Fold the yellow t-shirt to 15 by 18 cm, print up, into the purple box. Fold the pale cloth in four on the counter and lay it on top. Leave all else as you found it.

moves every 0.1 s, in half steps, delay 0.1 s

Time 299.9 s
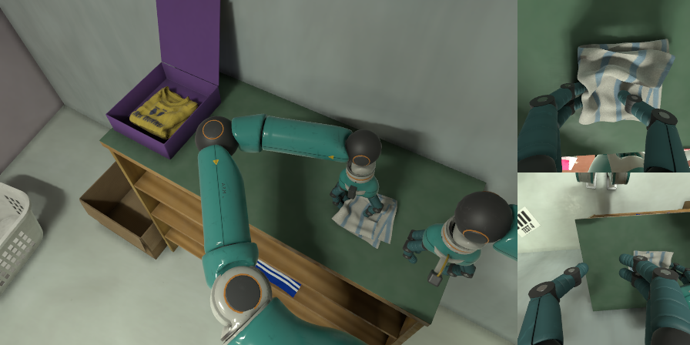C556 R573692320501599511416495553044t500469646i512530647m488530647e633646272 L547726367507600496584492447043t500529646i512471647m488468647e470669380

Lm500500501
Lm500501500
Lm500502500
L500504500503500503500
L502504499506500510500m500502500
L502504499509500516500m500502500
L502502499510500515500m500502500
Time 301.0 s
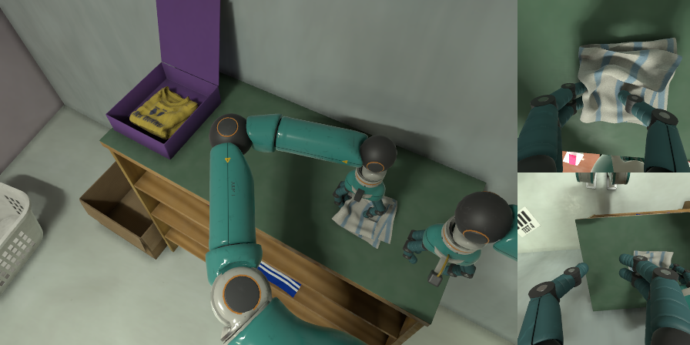C556 R573692320501599511416495553044t500469646i512530647m488530647e633646272 L547726367495600503584505446041t500529645i512472647m488471647e477668381

hold
L498504501t500501500
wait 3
L502504499501500502500t500497500i500504499m500503499
L505504496503500503500t500488498i500510498m500510498
L505504496t500478493i500518495m500517495
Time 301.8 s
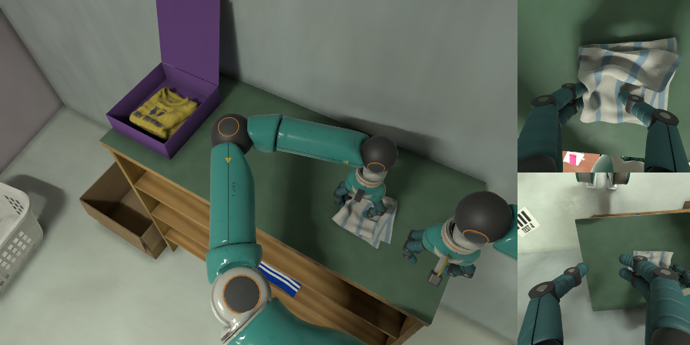C556 R573692320501599511416495553044t500469646i512530647m488530647e633646272 L548726367495600504584506446034t500527645i512475646m488475646e478668381

L503504497503500503500t500472488i500523492m500522492
L503502497503500503500t500478491i500519494m500519494
L506502498503500503500t500492498i500509498m500510498
L506504498503500503500t500499501i500504500m500503501
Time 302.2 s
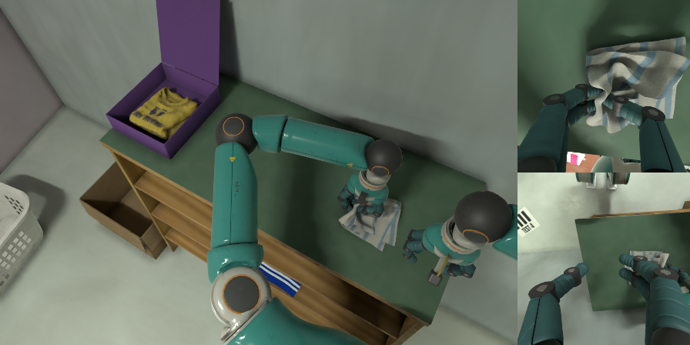C556 R573692320501599511416495553044t500469646i512530647m488530647e633646272 L548726367493600505584509447000t500505637i512492641m488492641e480668381

L505504496501500504500t500506504i500497502m500497502
L505502496501500504500t500512507i500492504m500492504
L506502498504500505500t500514507i500490504m500490504
L506504498504500505500i500494503m500494503
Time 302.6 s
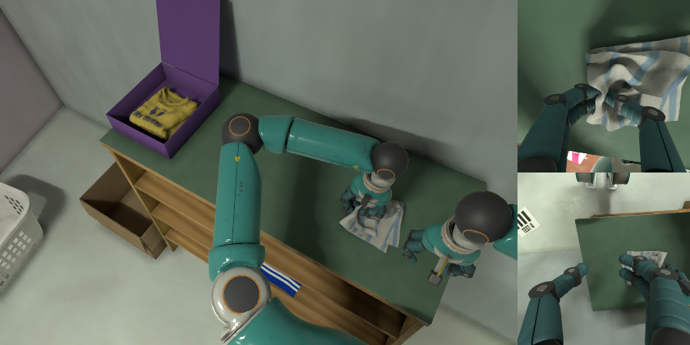C556 R573692320501599511416495553044t500469646i512530647m488530647e633646272 L549726366489599507584513447008t500511642i512486646m488486645e484668381

L505508496502500506500t500511505
L505508496504500507500t500504503i500502500m500501500
L505506496504500507500t500498500i500507498m500506498
L503506497504500507500t500492497i500511496m500511496
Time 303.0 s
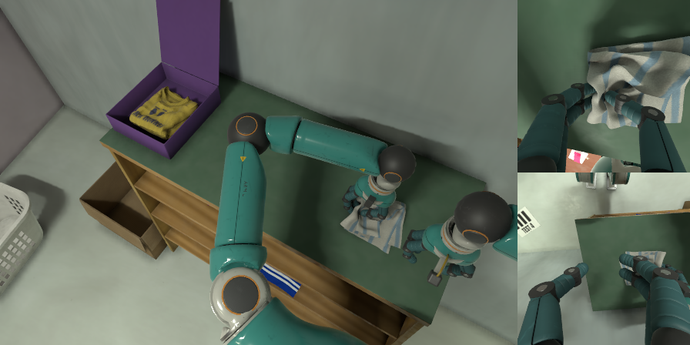C556 R573692320501599511416495553044t500469646i512530647m488530647e633646272 L550726366485598510583518447007t500509642i512486646m488485646e488667381

Lt500495498m500509497
Lt500499500i500503499m500503499
Lt500502502i500500501m500500501
Lt500504503i500499501m500499501
Lt500499501i500502500m500502500
Lt500493497i500508497m500508497
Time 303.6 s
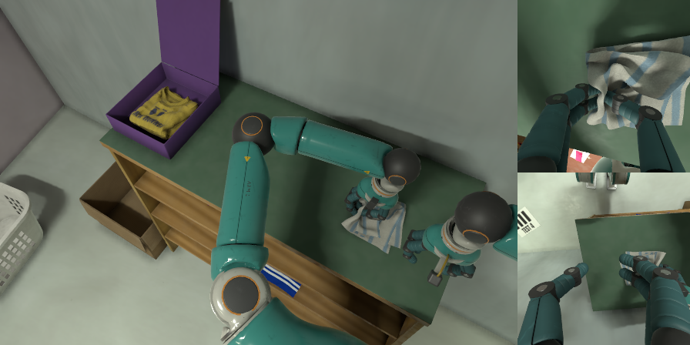C556 R573692320501599511416495553044t500469646i512530647m488530647e633646272 L551726365483598511583520448000t500506642i512490645m488490645e489667381

Lt500486493i500514494m500514494
Lt500484491i500515493m500515493
Lt500482489i500518491m500517492
Lt500481489i500519491m500517492
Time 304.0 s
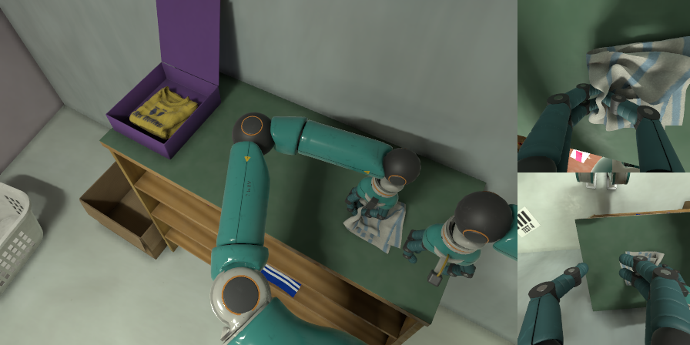C556 R573692320501599511416495553044t500469646i512530647m488530647e633646272 L550727365483598511583520448000t500504641i512492645m488493644e489667381

hold
Lt500481488m500517491
Lm500518491
Li500519490
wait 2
L500498500499500498500
L500496500497500497500
L500490500496502495500
L500486497496502495500t500480488
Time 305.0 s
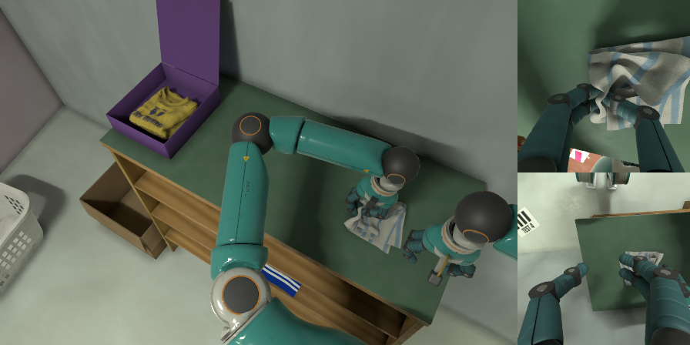C556 R573692320501599511416495553044t500469646i512530647m488530647e633646272 L550726365485598509583518447000t500504641i512492645m488493644e488667381

L502482499496500495500
L502482499496500495500
L502480499496500493500
L502480499495500491500
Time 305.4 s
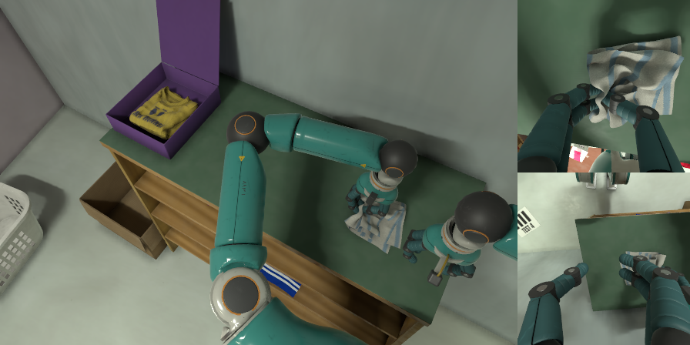C556 R573692320501599511416495553044t500469646i512530647m488530647e633646272 L551722365488599507583514446000t500504641i512492645m488493644e487666381

L502478499494500492500
L503480497495500494500
L505480496496500493500
L506482498496500493500
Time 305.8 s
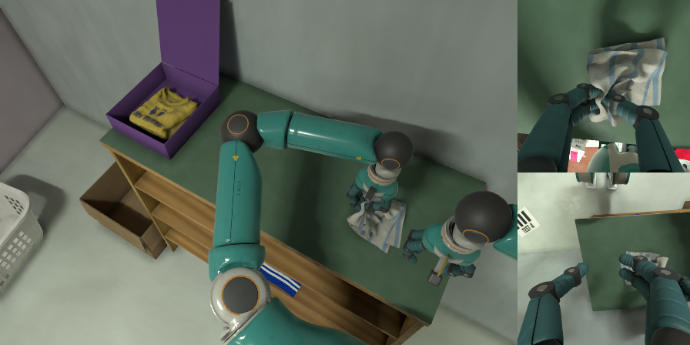C556 R573692320501599511416495553044t500469646i512530647m488530647e633646272 L552718364494600503584507446000t500504641i512492645m488493645e484665380

L506484498495500494500
L505486496495500494500
L505488496496500495500
L503490497497500497500
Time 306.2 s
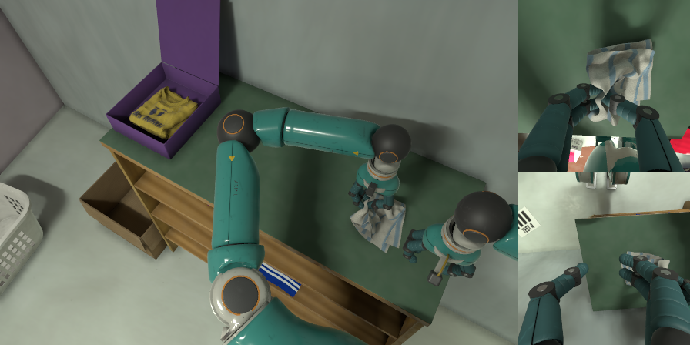C556 R573692320501599511416495553044t500469646i512530647m488530647e633646272 L553715364499600500584501446000t500504641i512492645m488493645e482664380

hold
hold
hold
hold
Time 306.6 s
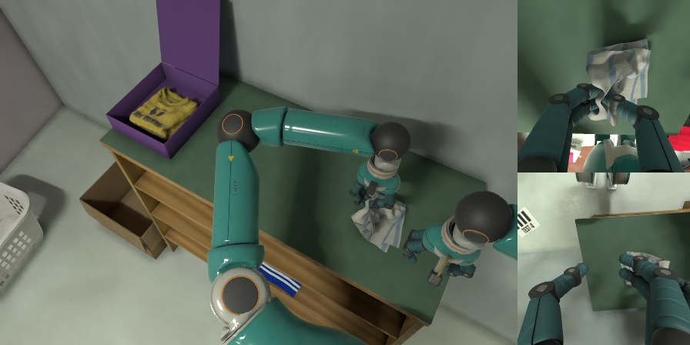C556 R573692320501599511416495553044t500469646i512530647m488530647e633646272 L553714363500600499584500446000t500504641i512492645m488493645e481664380

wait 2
L502494499
L504490499
L506484498
L506482495502500499500
L506478495
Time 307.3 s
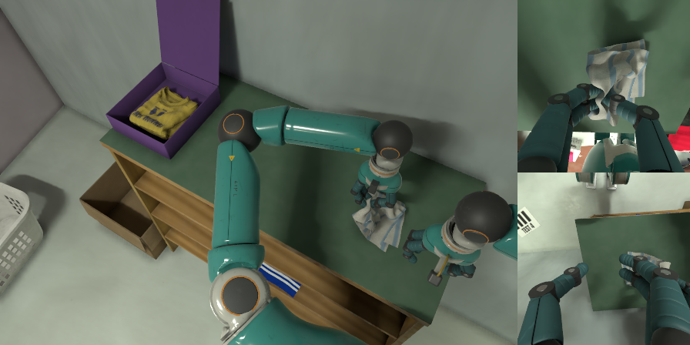C556 R573692320501599511416495553044t500469646i512530647m488530647e633646272 L554712363500600499584500446000t500504641i512492645m488493645e482663380

L506476495
L507474496
L506472498
L503472497
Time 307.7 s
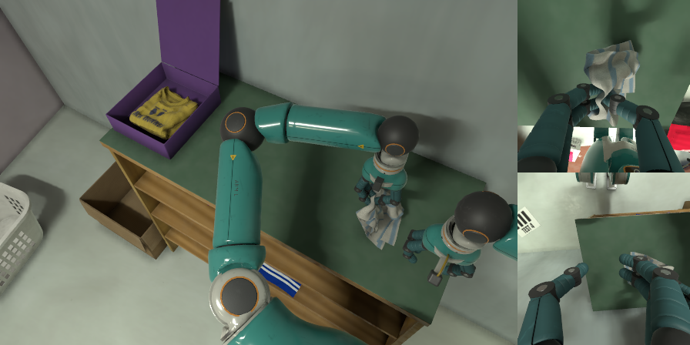C556 R573692320501599511416495553044t500469646i512530647m488530647e633646272 L555706362500600500584500446000t500504641i512492645m488493645e485661379

L502470499e503484495
L500470500e502480493
L500472500
L500472500
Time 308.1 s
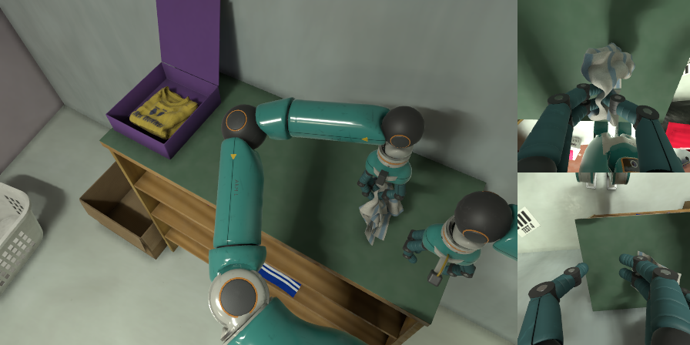C556 R573692320501599511416495553044t500469646i512530647m488530647e633646272 L556700362500600500584500446000t500504641i512492645m488493645e485658378

L500474500
L500476500500498500500
L499480498
L500484500
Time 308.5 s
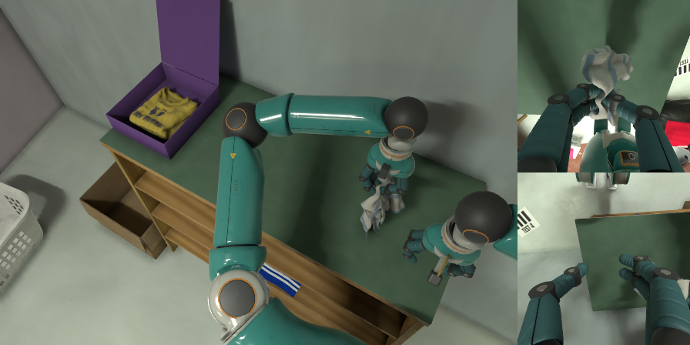C556 R573692320501599511416495553044t500469646i512530647m488530647e633646272 L556694362500600500585500447000t500504641i512492645m488493645e486655377

L500486500
hold
hold
hold
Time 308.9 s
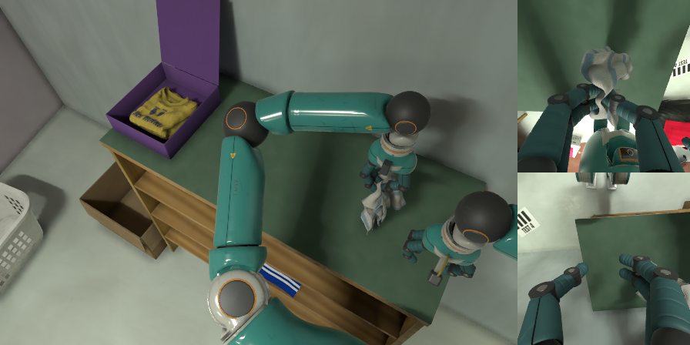C556 R573692320501599511416495553044t500469646i512530647m488530647e633646272 L556692362500600500585500447000t500504641i512492645m488493645e486655377

hold
hold
hold
hold
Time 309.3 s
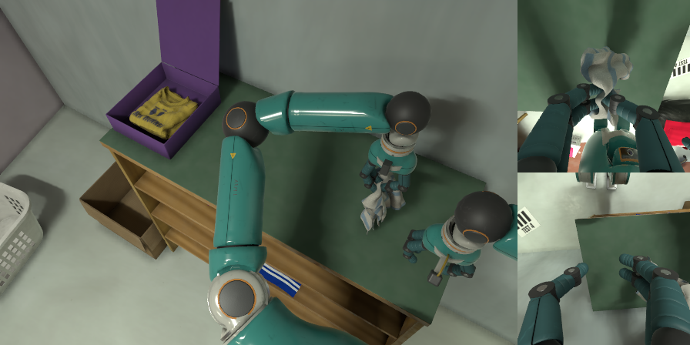C556 R573692320501599511416495553044t500469646i512530647m488530647e633646272 L556692362500600500585500447000t500504641i512492645m488493645e486655377

hold
hold
L500492500
L498484501
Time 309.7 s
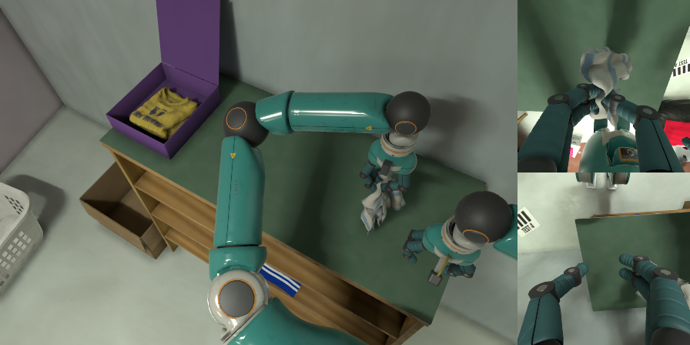C556 R573692320501599511416495553044t500469646i512530647m488530647e633646272 L556692362500600500585500447000t500504641i512492645m488493645e486655377

L498476501
L500470500e499476490
L499466498e498468486
L497462500e500472487
